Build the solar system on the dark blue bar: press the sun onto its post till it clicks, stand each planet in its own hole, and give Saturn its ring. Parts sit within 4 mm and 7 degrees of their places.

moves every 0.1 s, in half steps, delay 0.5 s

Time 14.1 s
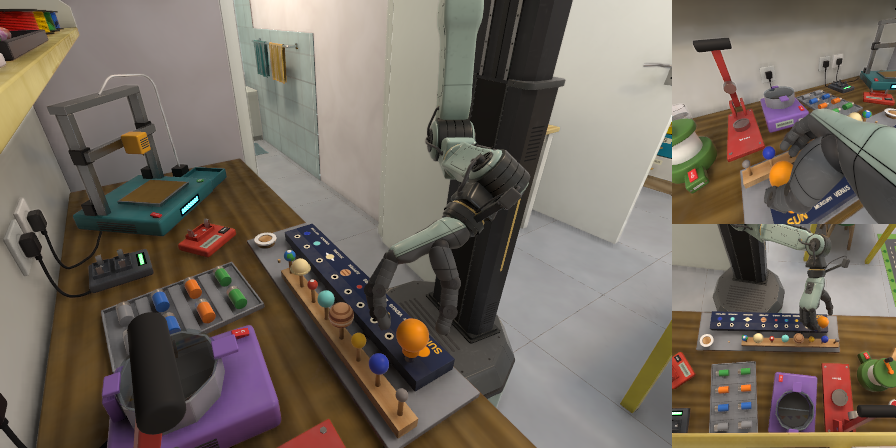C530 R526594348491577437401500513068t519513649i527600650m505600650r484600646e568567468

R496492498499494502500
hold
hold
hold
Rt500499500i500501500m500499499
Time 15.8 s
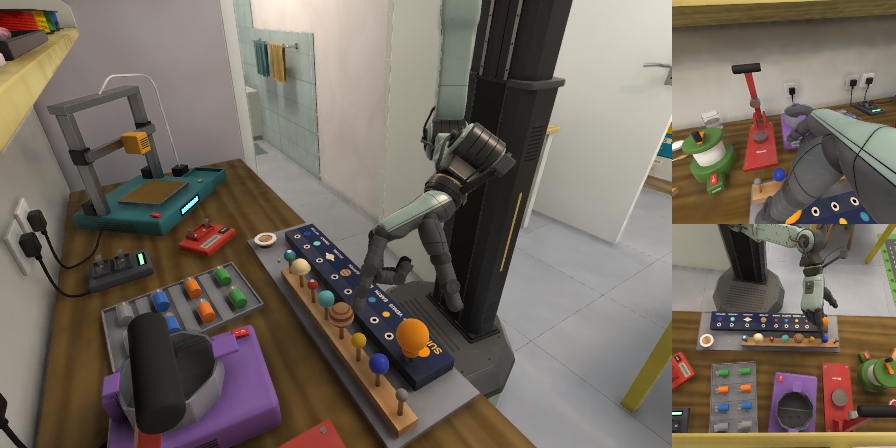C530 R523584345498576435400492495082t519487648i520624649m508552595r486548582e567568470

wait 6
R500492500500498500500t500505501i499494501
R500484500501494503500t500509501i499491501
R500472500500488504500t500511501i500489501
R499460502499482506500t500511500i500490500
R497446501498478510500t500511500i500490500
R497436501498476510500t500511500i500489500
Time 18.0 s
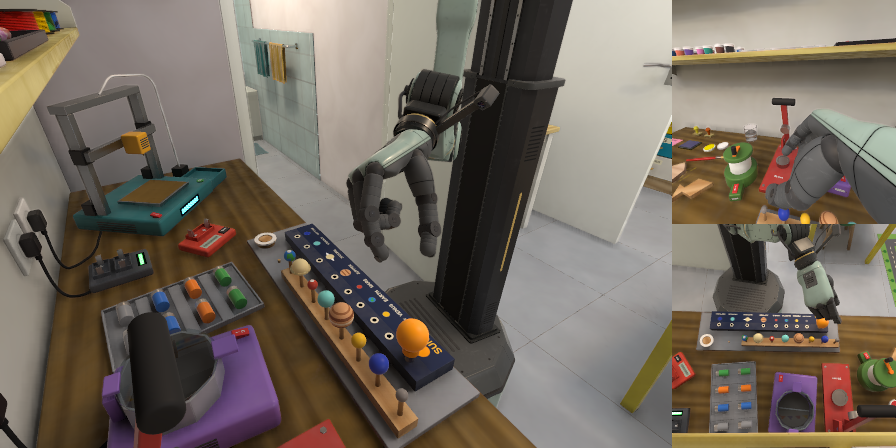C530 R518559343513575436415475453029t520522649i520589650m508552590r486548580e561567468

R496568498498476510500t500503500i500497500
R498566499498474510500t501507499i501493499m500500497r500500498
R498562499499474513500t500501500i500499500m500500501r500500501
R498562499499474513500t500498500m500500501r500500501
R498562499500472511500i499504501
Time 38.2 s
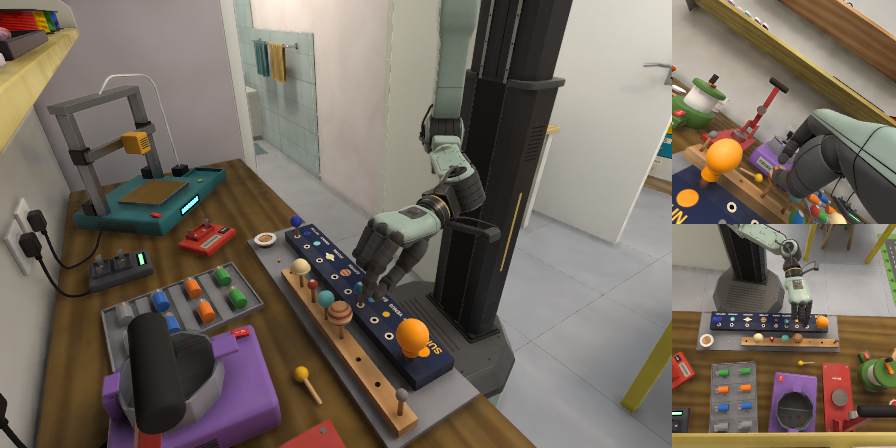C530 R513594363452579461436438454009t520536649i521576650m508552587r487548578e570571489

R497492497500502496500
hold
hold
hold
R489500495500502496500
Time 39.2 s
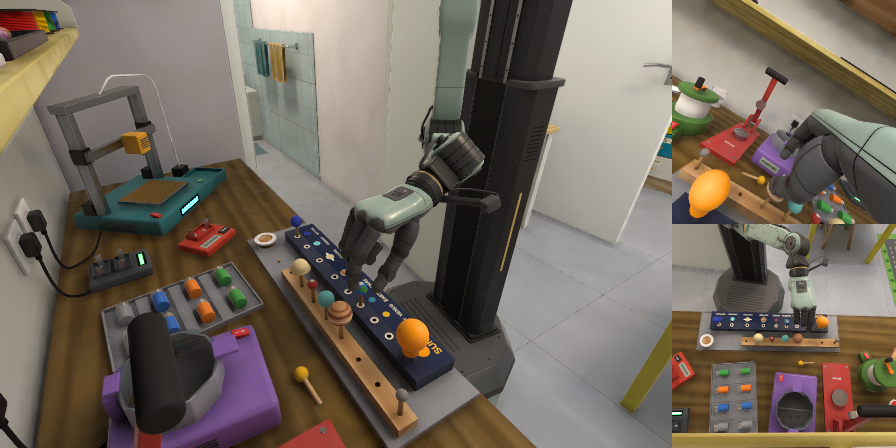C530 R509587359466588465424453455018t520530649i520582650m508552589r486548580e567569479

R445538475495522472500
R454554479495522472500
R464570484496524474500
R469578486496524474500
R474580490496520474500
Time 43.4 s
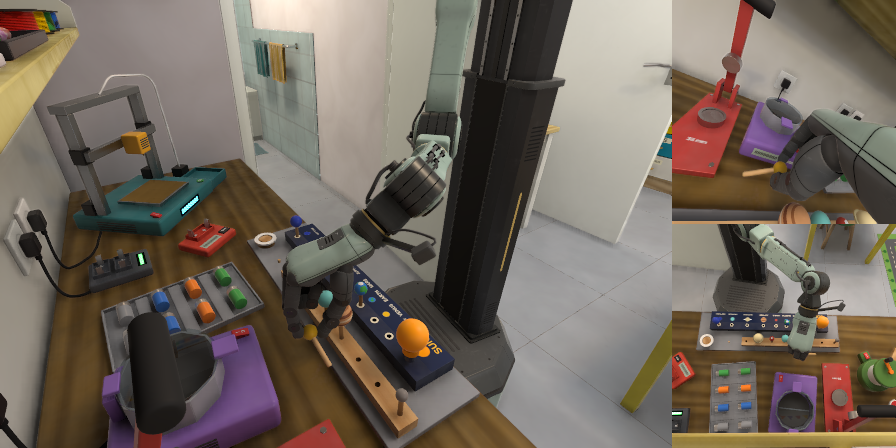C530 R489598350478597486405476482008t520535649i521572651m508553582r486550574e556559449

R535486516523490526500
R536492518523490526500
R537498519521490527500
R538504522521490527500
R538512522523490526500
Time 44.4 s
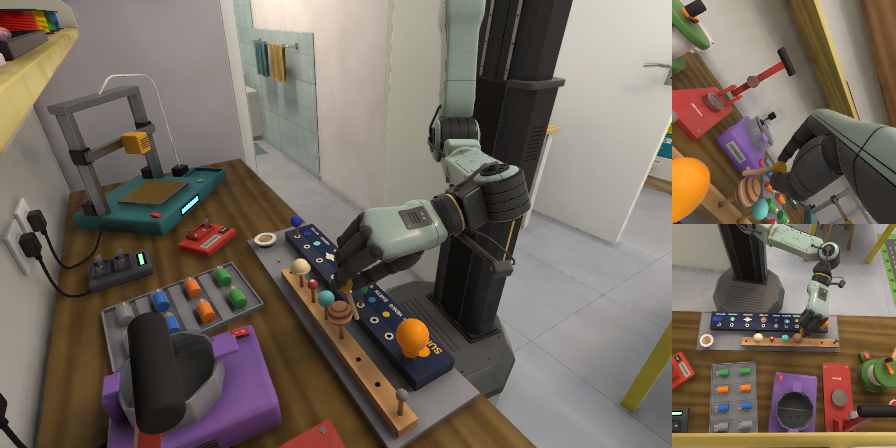C530 R505586360432572514433447448008t520535649i521572651m508553582r486550573e569564458

R524536515517492521500
R517534512511496514500
R508528506506498507500
R502522501
R500512500501500498500
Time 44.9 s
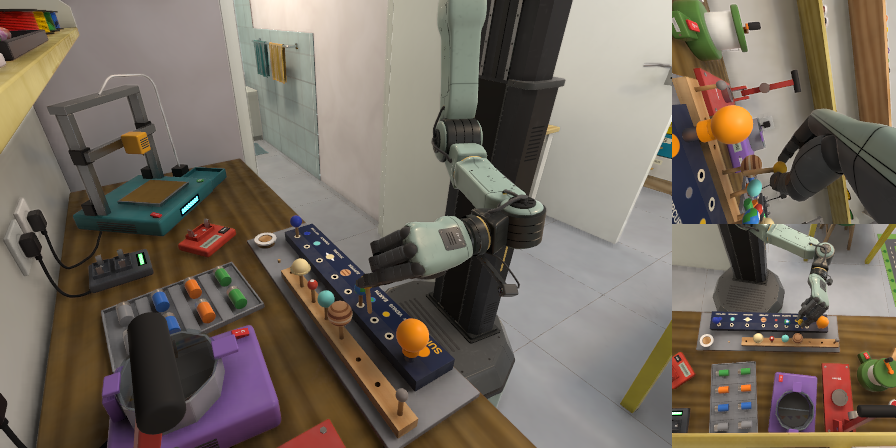C530 R514593366415550519453446431008t520535649i521572650m508553582r486550573e572566465

hold
hold
R499502497509500495500
R498502495515500491500
R497500497510500493500
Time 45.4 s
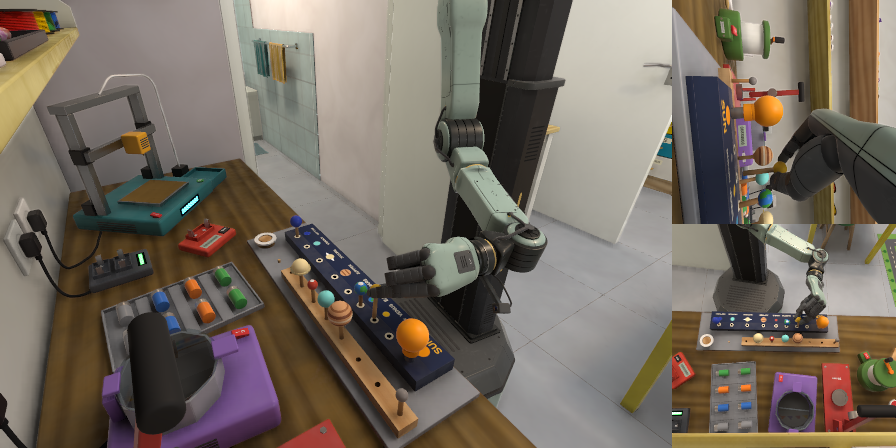C530 R517600368410540519461447425008t520535649i521572650m508553582r486550573e573566465

R498502499503500497500
R500506500
R500508500
R500512500
R500516500
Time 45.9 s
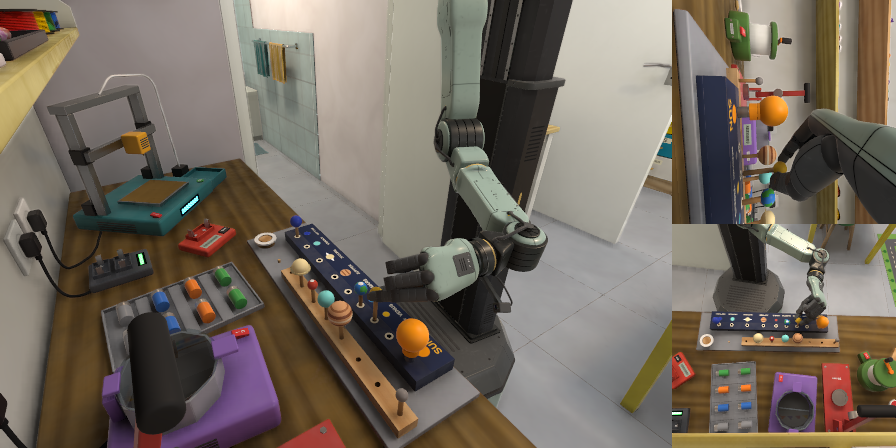C530 R517600367412542522459454422008t520535649i521572650m508553582r486550573e573566465

R500518500
R500514500
R500508500
hold
hold
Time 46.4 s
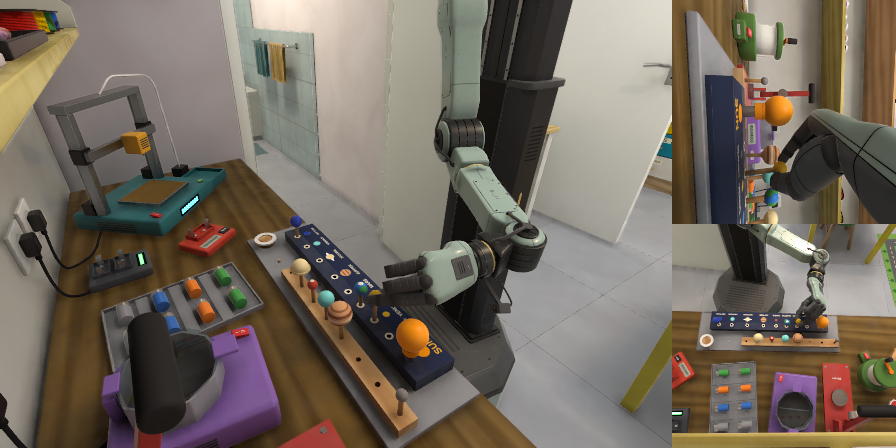C530 R517603367412542522458455421008t520535649i521572650m508553582r486550573e573566464

hold
Rt500503499i501497499
R500502500t500501500i500499500
Rt500499500i500501500
hold
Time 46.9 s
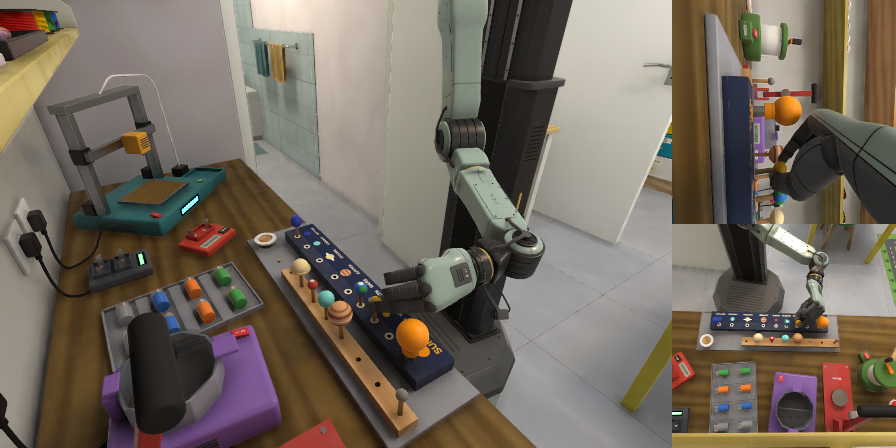C530 R517605367412542522458455421008t520535649i521572650m508553582r486550573e573566463

Rt500499500i500501500
Rt500499500
R501498503t500495500i499505500
R503492503i499507500m500500503r500499503
R505474509t500498499i499506499m500500506r500499505
R508454512499500497500t500501499m500500506r500499505
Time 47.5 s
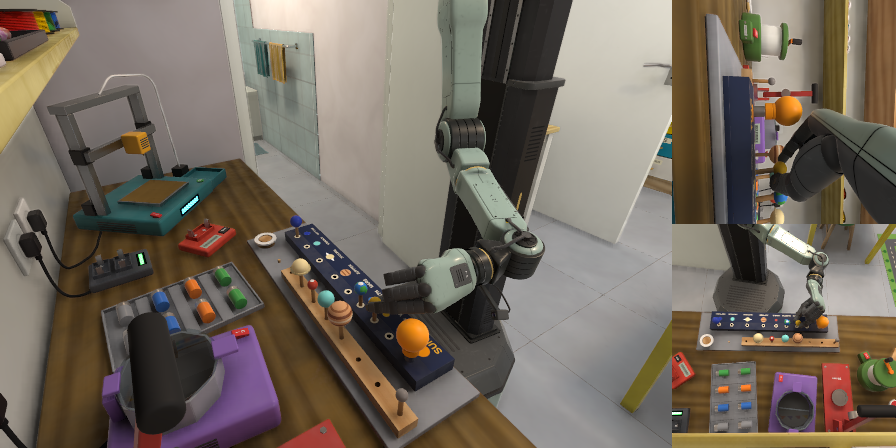C530 R517606367412542522458455421010t520533649i521573651m508553582r486550573e573566463

R507432499493498492500t500503500m500499504r500500504
R505420474488496488500m499500502
R505438441487496485500
R508466414487496485500m500501501
R510486401489496486500m500500501
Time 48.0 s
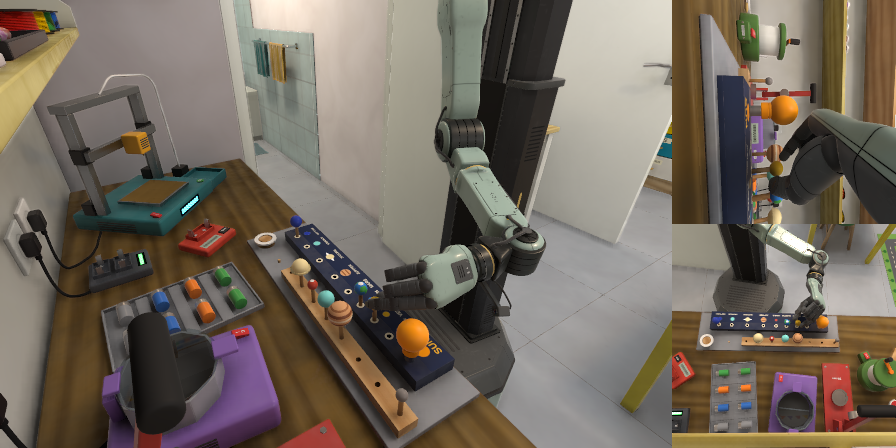C530 R517602368412543522458455421017t520530649i520580650m508552586r487548576e573567467

R512496400489496486500
R511504402489496486500
R511514408487496485500
R508542429486496483500
R504570451486494483500
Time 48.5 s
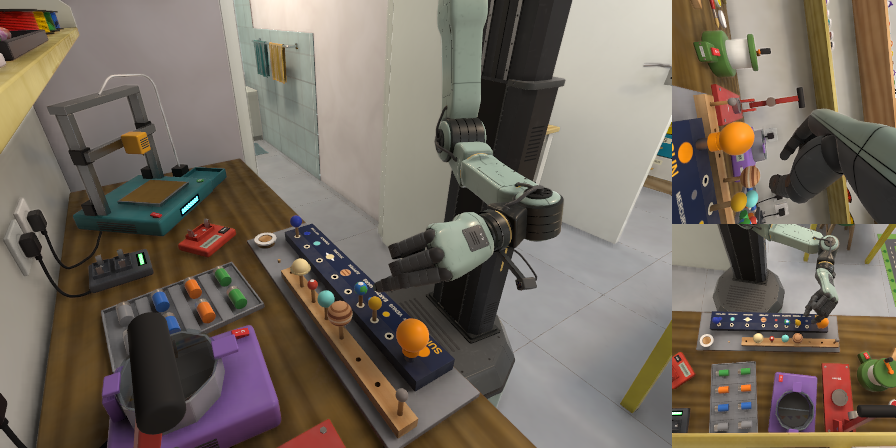C530 R520587354418555514455452425015t520532649i520580650m508553589r487549579e573563455

R495572472491494487500
R490562484494496493500
R490544489
R492530490
R496514494
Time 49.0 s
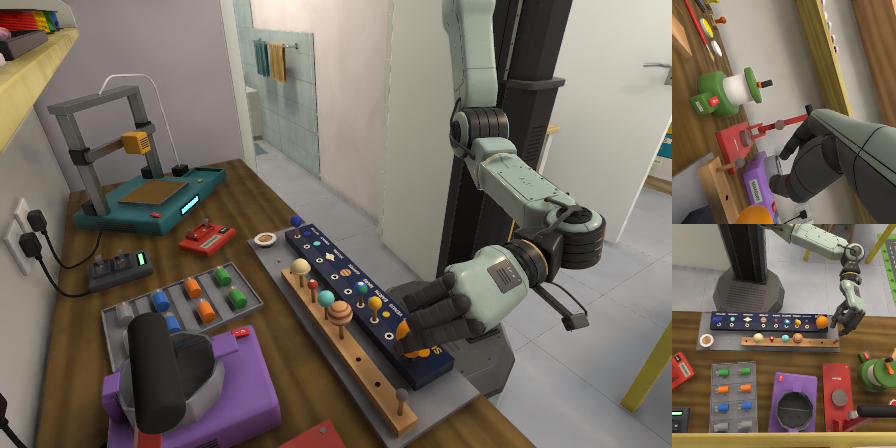C530 R523594330426567505450451429015t520532649i520581650m508552590r487549579e574552436

R498504499
hold
hold
hold
Rt500502500
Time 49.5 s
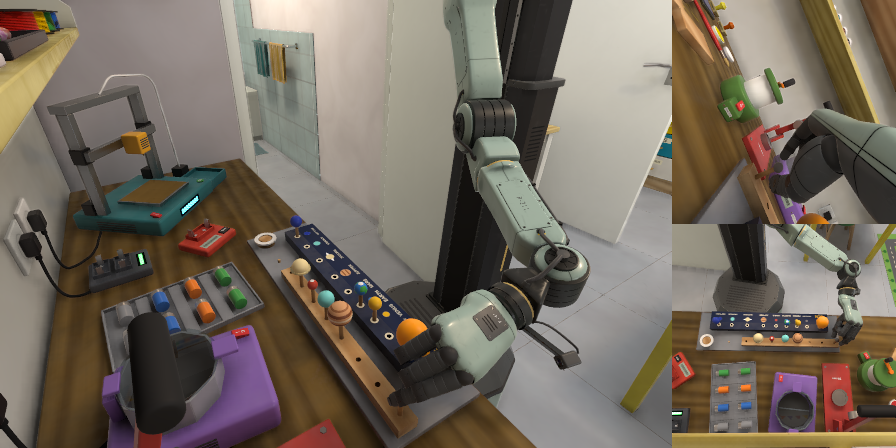C530 R521607325429570501449450430015t520532649i520580650m508552590r487549579e572548429

Rt499506500i500496501
hold
Rt500505500i501495500
Rt500505500i501494500
Rt500505500i501493500
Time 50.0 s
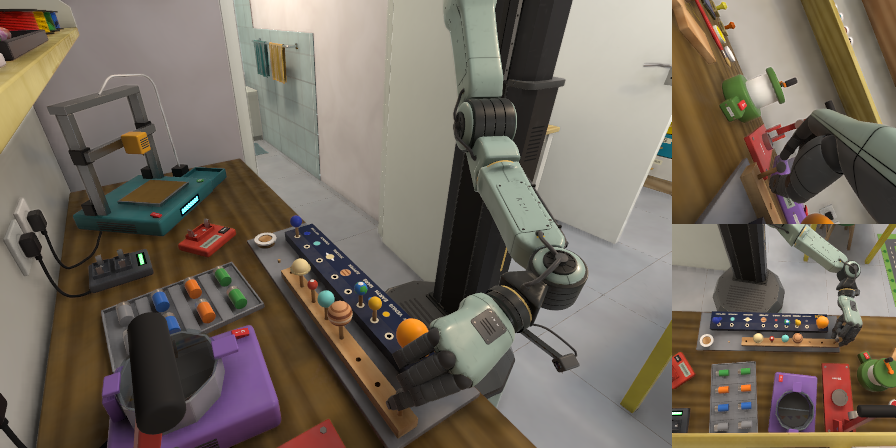C530 R521607325429571501449450430015t520532649i520580650m508552590r487549579e572548430

Rt500505500i500494500
Rt500502499i500496499
R500498500t501505498i501495498m500500497r500500498
R500488500m500500496r500500496
R500474500t501508498i501494498
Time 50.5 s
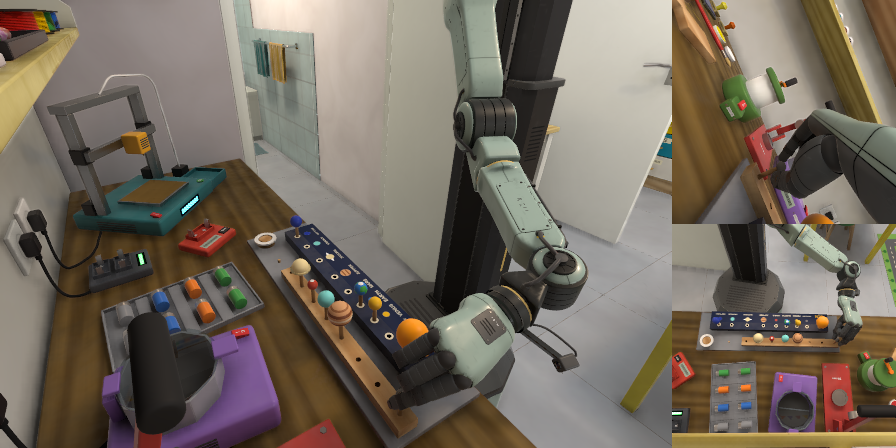C530 R521607325429571501449450430004t519540649i521574651m508552590r487549579e572548430

R500458500500502500500t501507499m500500496r500500497
R500446500500506500500m500500496r500501497
R499428502500512500500
R499414506500516500500
R502416529500518500500
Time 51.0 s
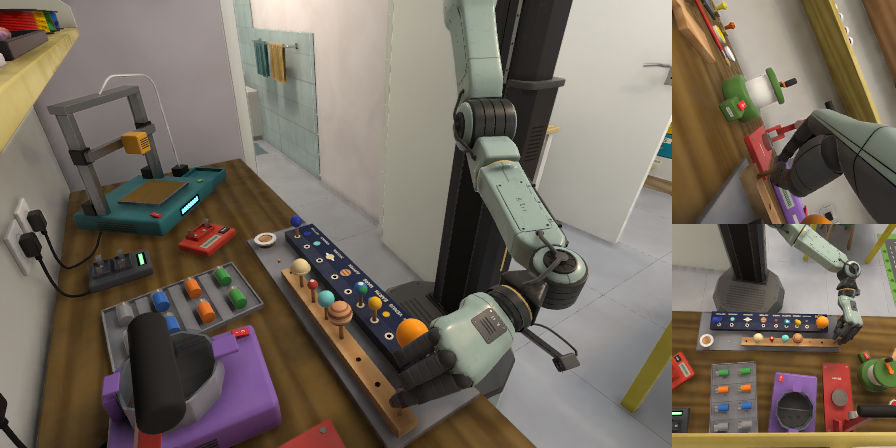C530 R521605325429571501449450430002t519541649i522572650m508552586r487549577e572549431

R501432555500520500500
R501460580500522500500
R499486594501520503500
R499508598501520503500
R500524592502522501500
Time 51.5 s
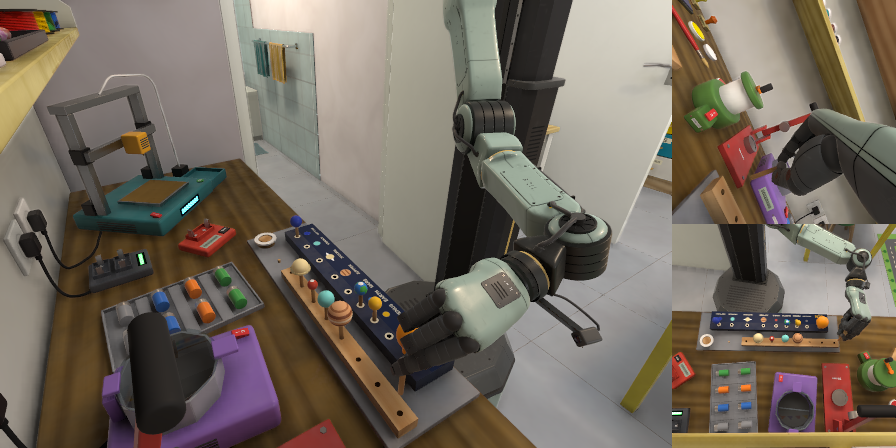C530 R521585328430571508442450436002t520541649i521572650m508552582r487550573e573550432

R501554566502522501500
R500578539502522501500
R499578517502516501500
R498564504502510501500
R499542502
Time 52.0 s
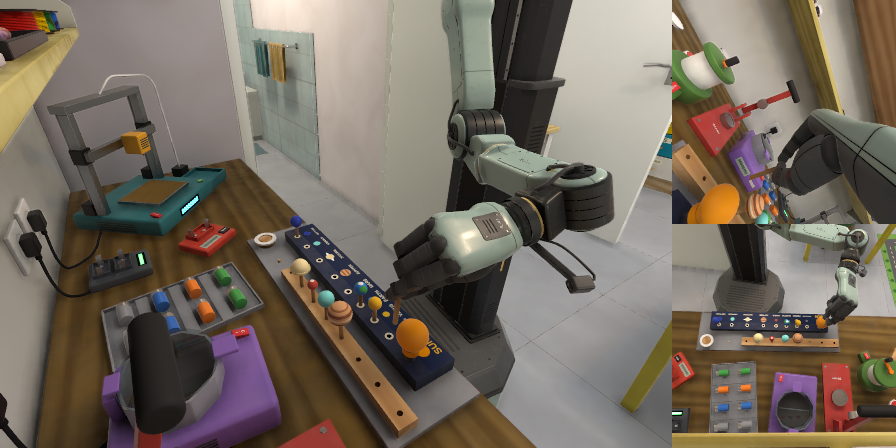C530 R521581350433571519432450447002t520541649i521572650m508552582r487550573e574559446

R501522503
R500508500
hold
hold
R500500500
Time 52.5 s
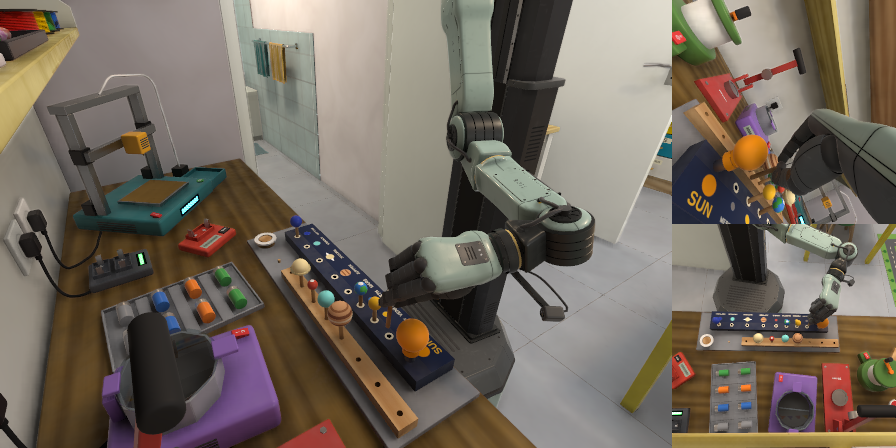C530 R521598358435570530425450456002t520541649i521572650m508552582r487550573e574557443

hold
R502502501504500495500
R503502499509500491500
R501504498506500492500
R498508499
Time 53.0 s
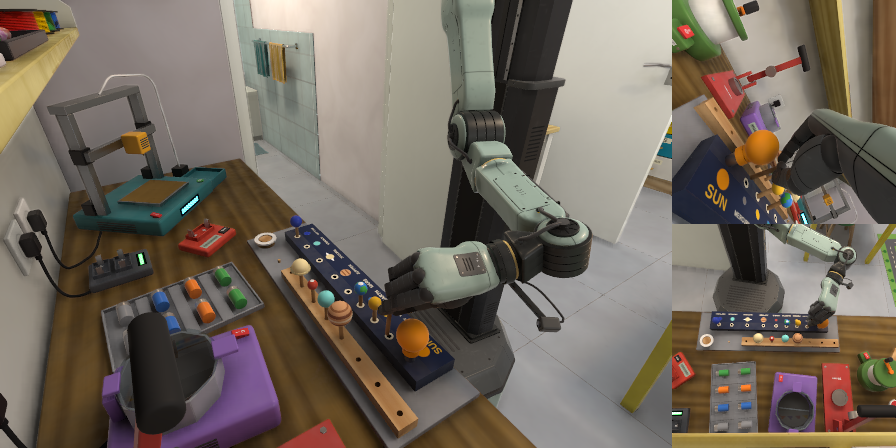C530 R521600358436571530425450456002t520541649i521572650m508552582r487550573e574557443

R500508500
R500508500
R500512500
R499518502
R500518500
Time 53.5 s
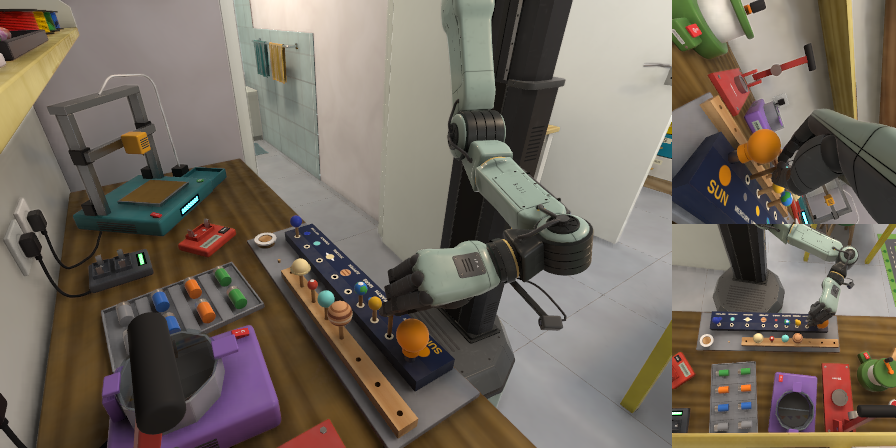C530 R522601358439572532423456454002t520541649i521572650m508552582r487550573e574556442

R500514500
R500508500
hold
hold
R500500500t500505498i500496499m500500499r500500499
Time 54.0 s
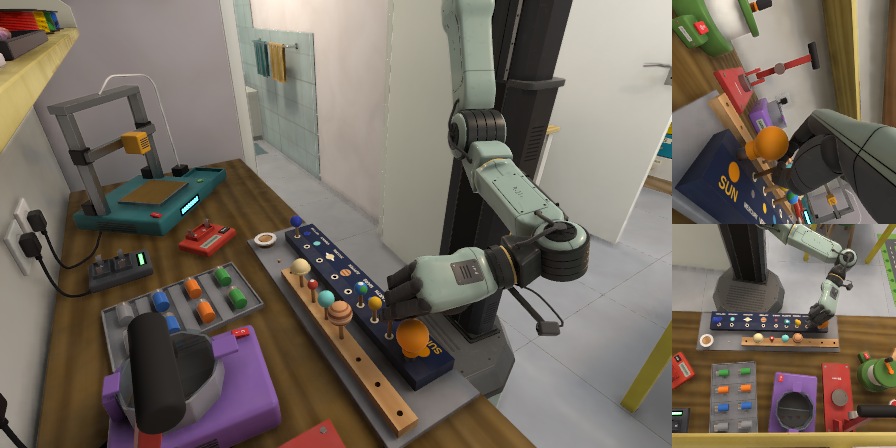C530 R521605359439572533423456454002t520541649i521572650m508552582r487550573e574556441

R500502500t500502500i500499500
Rt500499500i500501500m500500501r500500501
Rm500500501r500500501
Rt500499500i500501500
Rt500499500
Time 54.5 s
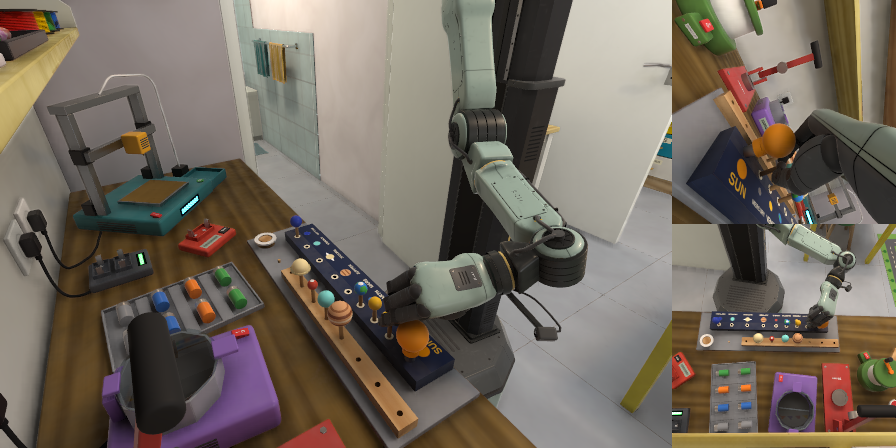C530 R521606358439572532423456454002t520541649i521572650m508552582r487550573e574556441

R502498501t500497500i499503500
R503492503t500493500i499506500m500500502r500500502
R507474508t500492499i499508499m500500503r500499504
R507458514i499505499r500499505
R486450527496498500500m500500503
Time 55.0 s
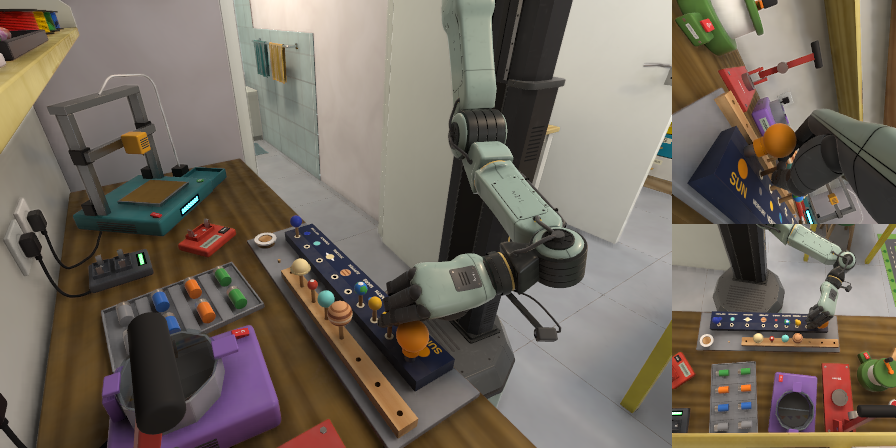C530 R521607358439572532423456454004t519540649i521573651m508553583r487550573e574556441

R464446536490496502500m500500503r500500502
R445454548488496503500t501500500r500500501
R431466556486494502500m500500502r500500501
R421484563486494502500
R420502565485494504500
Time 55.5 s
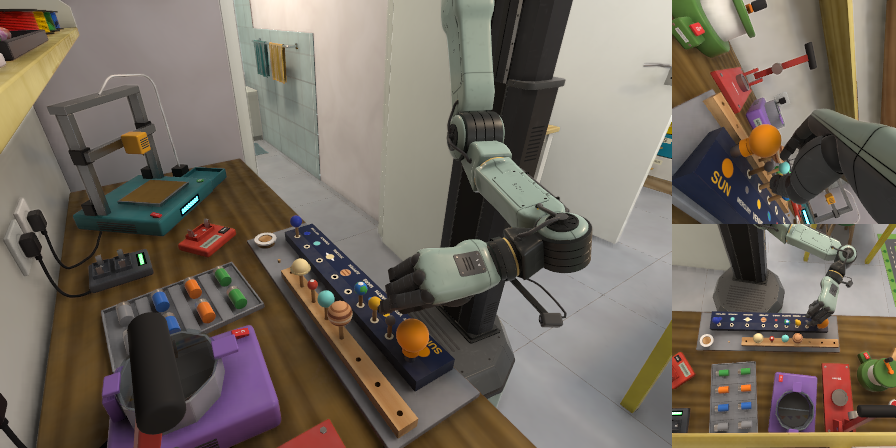C530 R521598361439573531423455454016t519531648i520580650m508553586r487549578e573559447

R426526561485494504500
R433546555485494504500
R445556539489496504500
R458556516494498504500
R472544498
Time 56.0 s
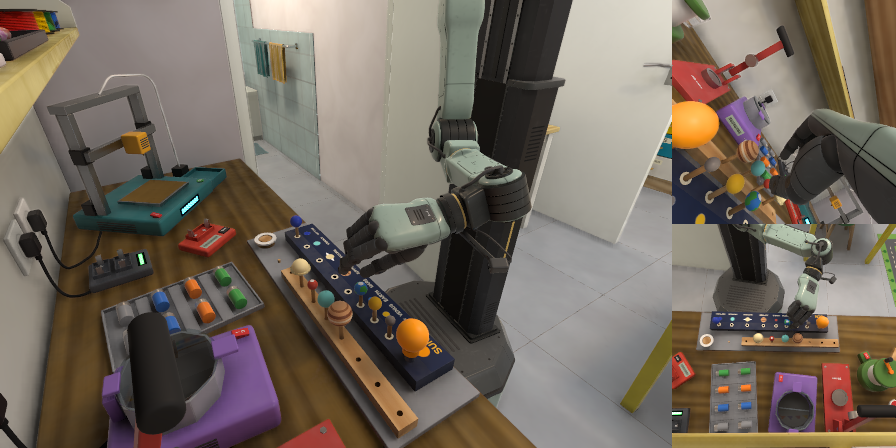C530 R503591376437576517426448457016t520531648i520581650m508552589r487549579e568567469

R484532493
R489518495
hold
hold
hold
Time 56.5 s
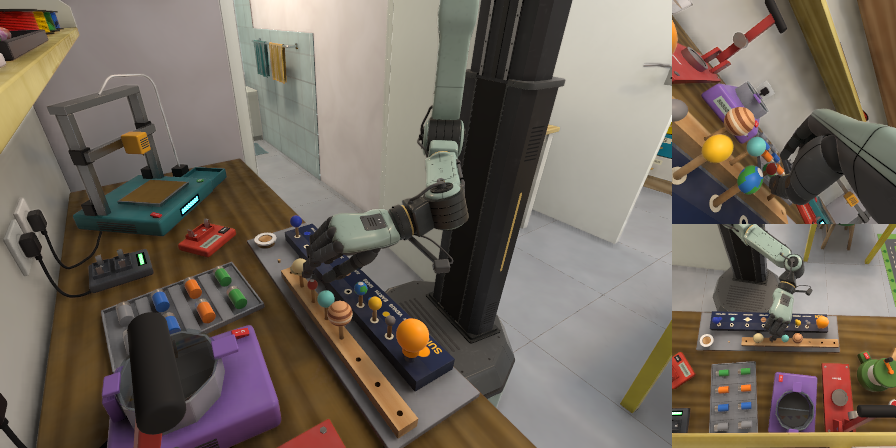C530 R489604383435575509429443459016t520531648i520581650m508552589r487549580e567569478

Ri500501500
Rt499503500i500498500
Rt500507500i501494500
Rt500510500i501491500
Rt500504500i500495500
Rt500503499i500497499m500500499r500500499
Rt500502499m500500496r500500496
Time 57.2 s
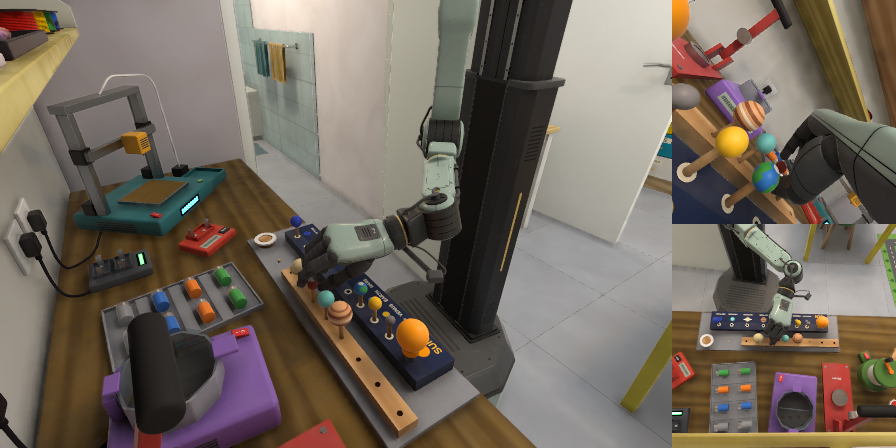C530 R488607383435575509429443459017t520531648i520581650m508552589r487549580e566569477

R500492500t500504499i500497499
R500480500m500500496r500500496
R505470502m500500496r500501497
R515460505498504499500r500501497
R537462510500512500500
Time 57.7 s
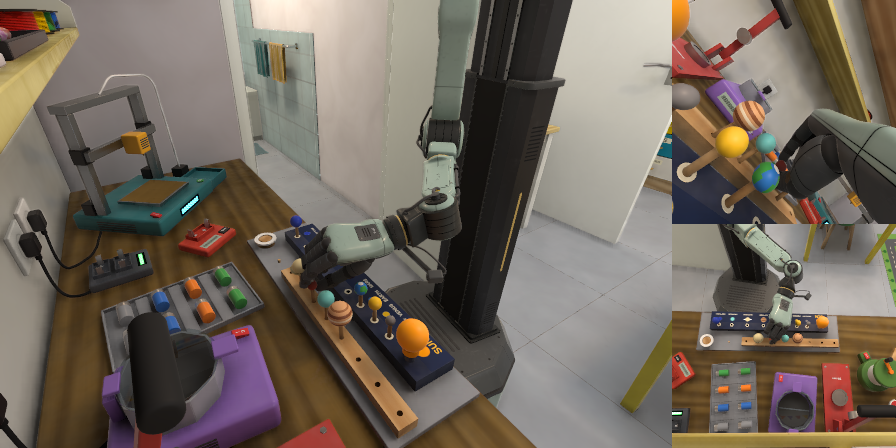C530 R488607383435575509429443459006t520538648i521574650m508552589r487549579e566569477

R565472516500518500500m500500499
R571488519500516500500
R558504517502512501500
R534514511503508499500
R514518504
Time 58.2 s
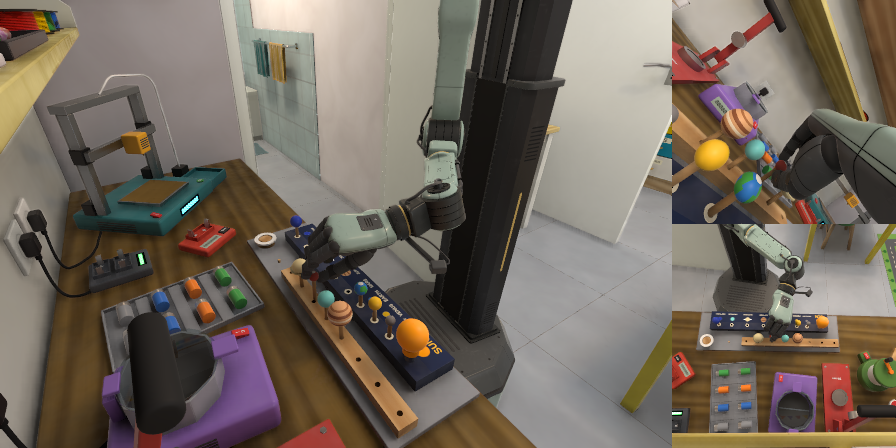C530 R490599384435576510428443461005t520539648i521574649m508553582r487550573e567569478

R502514501
hold
hold
hold
R500502500
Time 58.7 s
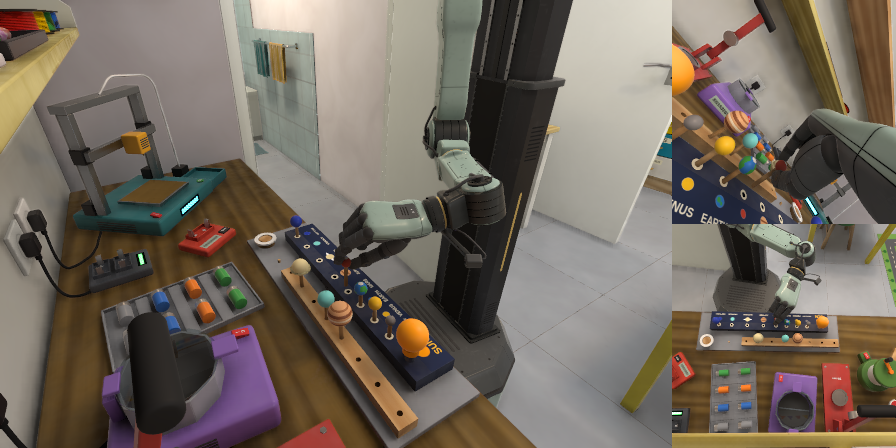C530 R504598388437575517424443469005t520539648i521574649m508553582r487550572e569569477

R500504500
R502510501
R502514501
R500518500
R500518500
R500516500
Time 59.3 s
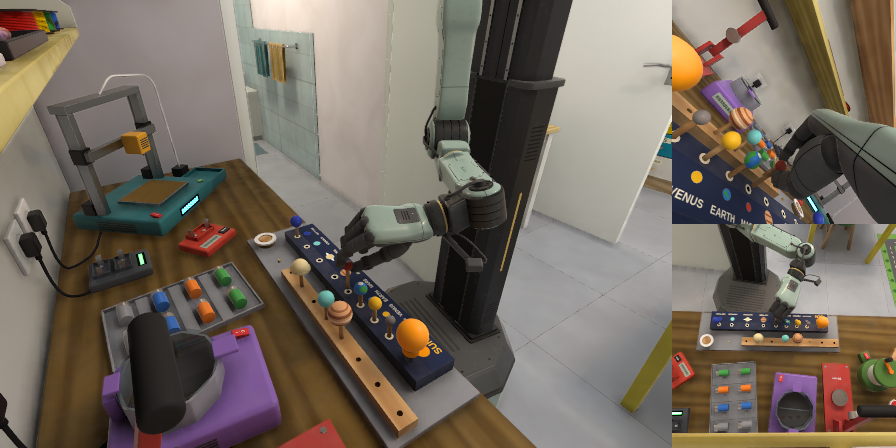C530 R505600388437576518424443469005t520539648i521574649m508553582r487550572e569569477

R500514500
R500508500
hold
hold
R500502500t500502500i500498500
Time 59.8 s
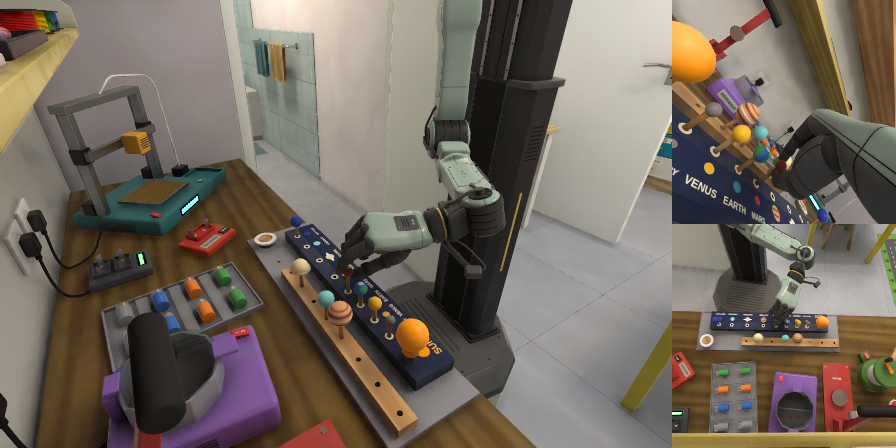C530 R505604388437576518424443469005t520539648i521574649m508553582r487550572e569569477

Rt501500500i500499500
Rt500499500i500501500
R500500500
Rt500499500i500502500
Rt500499500
R502498501t500495500i499505500
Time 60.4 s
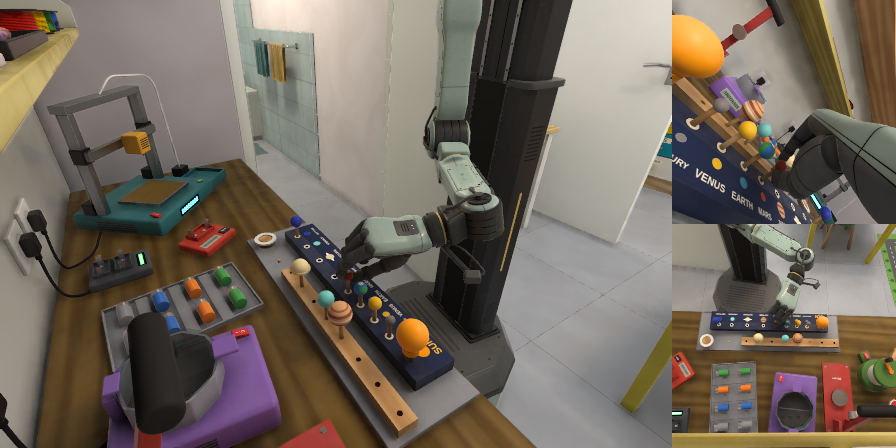C530 R505606388437576518424443469006t520539648i521575650m508553582r487550572e569569477

R504492502t500490500i499509500m500500503r500499503
R512478503501500498500t500490500i499508500m500499504r500499505
R514462502503502497500m500498505r500499506
R497452481511510494500m500499504
R478450457518518489500r500500502
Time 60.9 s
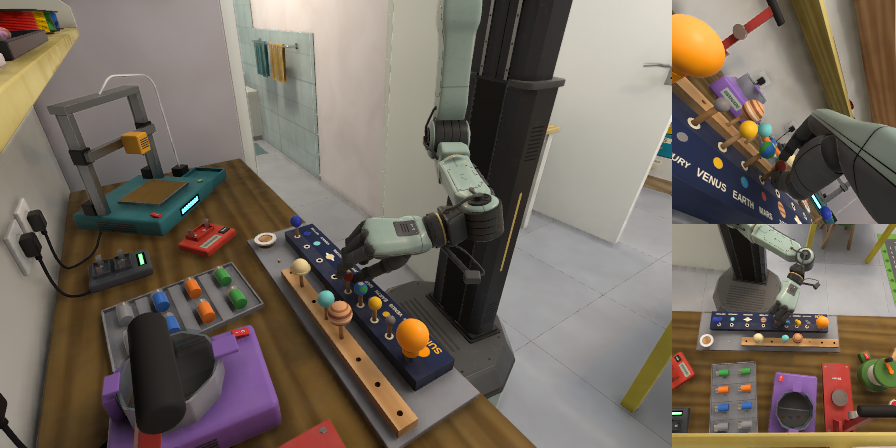C530 R505606388437576518424443469008t520537648i521576650m508553582r487550572e569569477

R465464442523520484500r500500501
R463486441523520484500m499501502
R468504450519518487500
R472516459517514488500
R475524467514512489500
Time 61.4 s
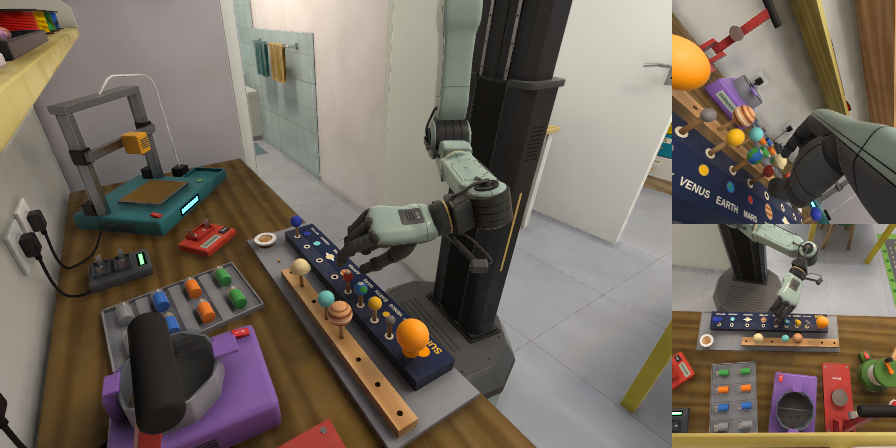C530 R506597386441577525420448470022t520527648i520585650m508551587r487548579e569567467

R478534477508508493500
R482542485503502497500
R487536494501500498500
R492522499
R497512501
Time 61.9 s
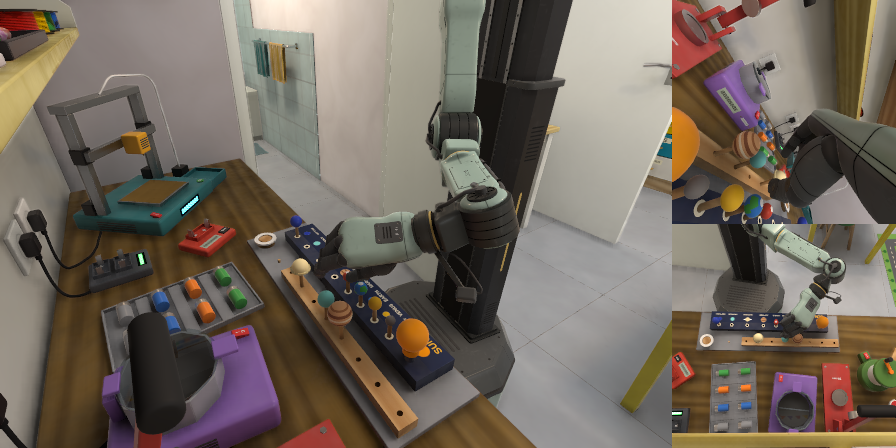C530 R498597373457576549410464476023t520526648i520586650m508552589r487548579e562554439

R500504500
hold
hold
Rt500502500i500499500
Rt500505500i500495500
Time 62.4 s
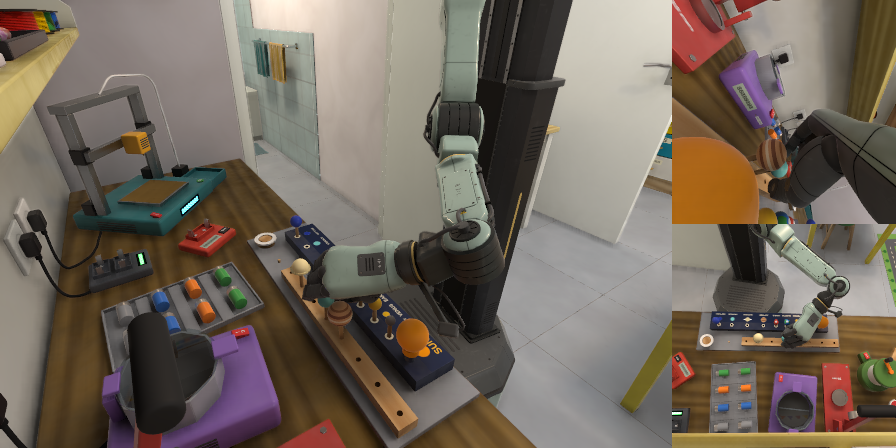C530 R494605371460575552408468477023t520526648i520586650m508552589r487548579e560550434

Rt500508500i501492500
Rt500510500i501490500
Rt500503499i500497499m500501499r500500499
Rt500498500i499500500m500501500r500500501
Rt500502499i500496499m500500499r500500499
Rm500500496r500500497
R500498500
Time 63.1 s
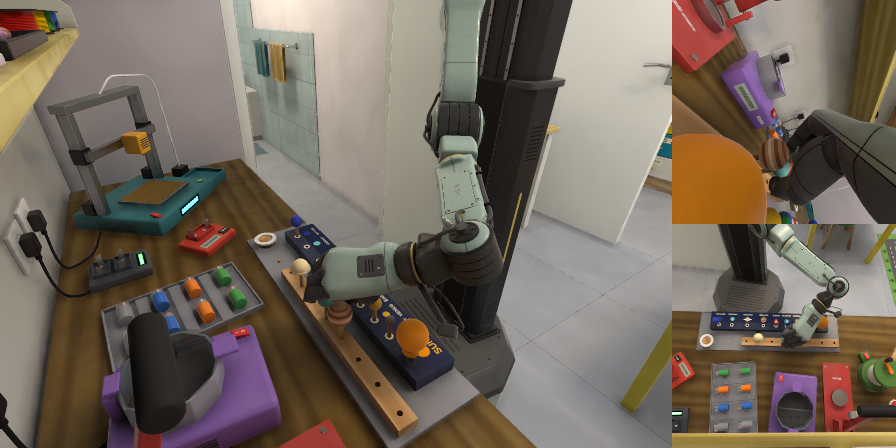C530 R494605371460576552408468477014t520533648i521580650m508552589r487548579e560551434

R500486500m500500496r500500496
R499470502m500500496r500500497
R499454508r500501497
R496444518500498500500t500504500r500501498
R493440534500496500500
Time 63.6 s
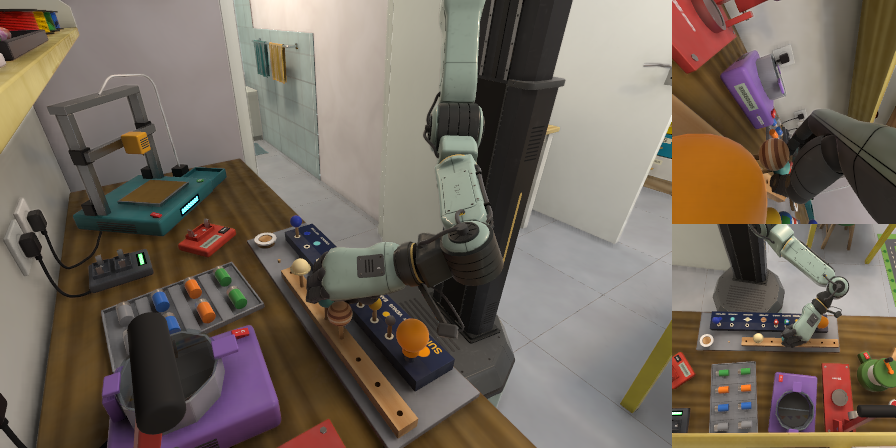C530 R494605371460576552408468477012t520534648i521577650m508553586r487548577e560551434

R489444548502496501500
R485452561502496501500
R482468584502496501500t500504499i500496499m500500499
R479484600501494503500
R478494606501494503500
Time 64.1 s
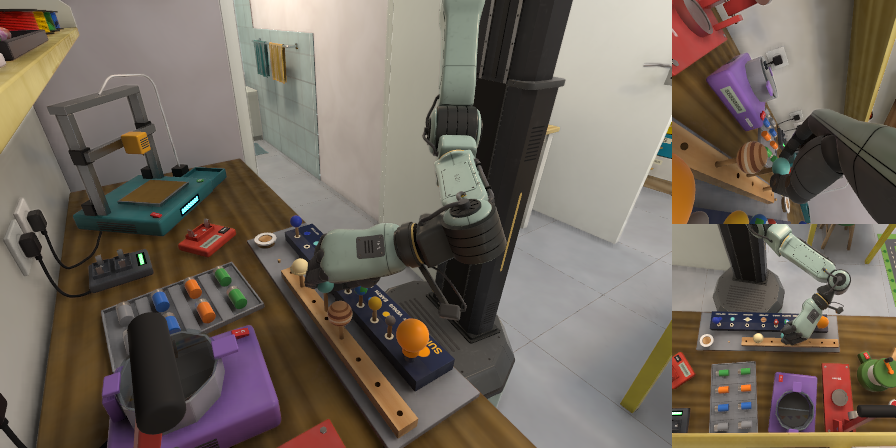C530 R493594373460576551408468476012t520534648i521577650m508553582r487549573e560555441

R478500606502496501500
R476502606502496501500
R478510602502494501500
R480526598502494501500
R483542582501496503500
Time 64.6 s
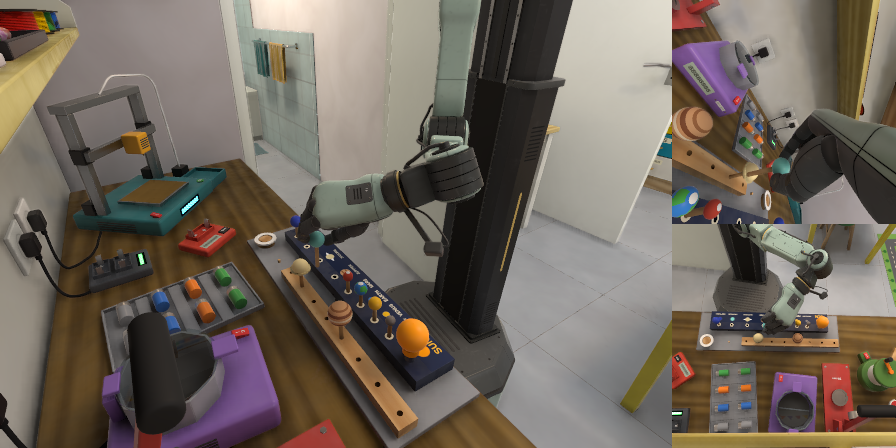C530 R488585394457576549410467471011t520534649i521577650m508553581r487549573e562566463

R489552554501496503500
R495550526
R499538508
R500520500500500500500
R500508500
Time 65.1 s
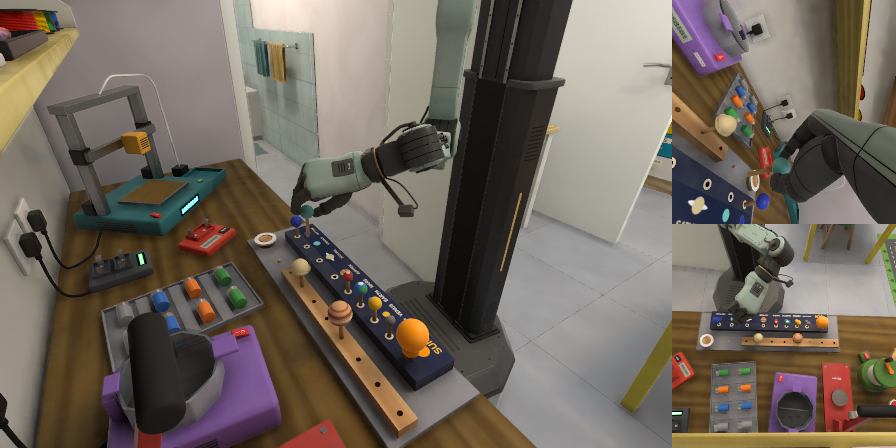C530 R482589422454576547412468466011t520534649i521577650m508553581r487549573e568571489

hold
hold
hold
R500500500499500497500
R500502500500500496500
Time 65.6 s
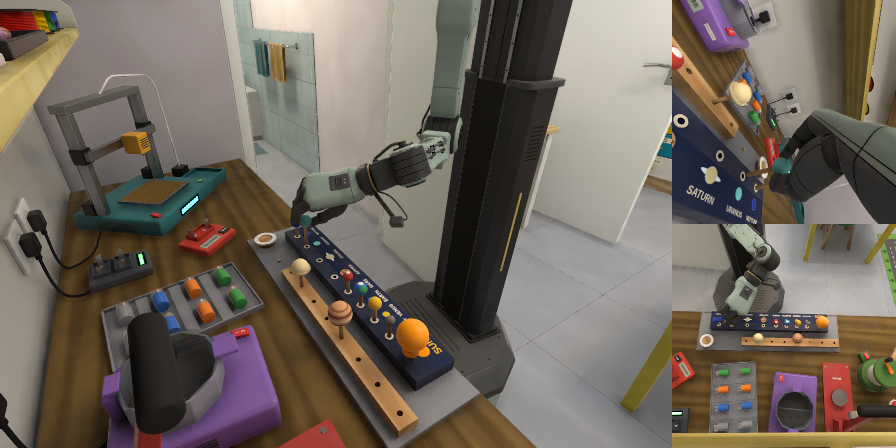C530 R481598427453575546412467465011t520534649i521577650m508553581r487549573e570571493

R500508500
R500512500
R500516500
R500518500
R500518500
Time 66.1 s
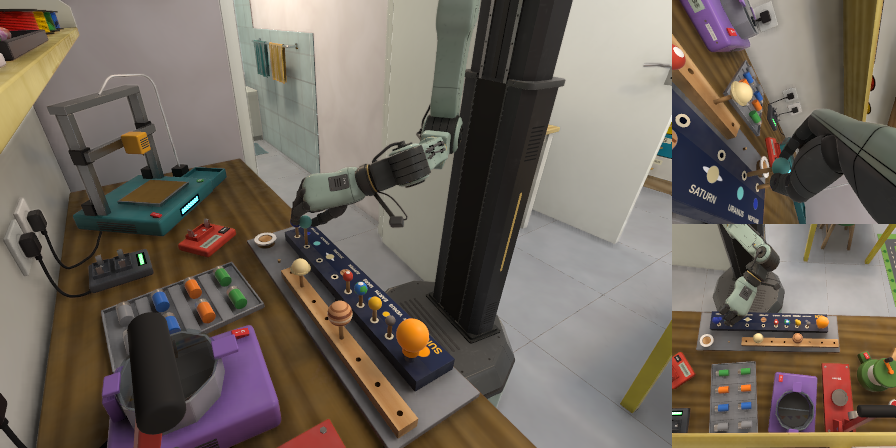C530 R481599428454576546412469465011t520534649i521577650m508553581r487549573e570571493

R500514500
hold
R500502500
hold
hold
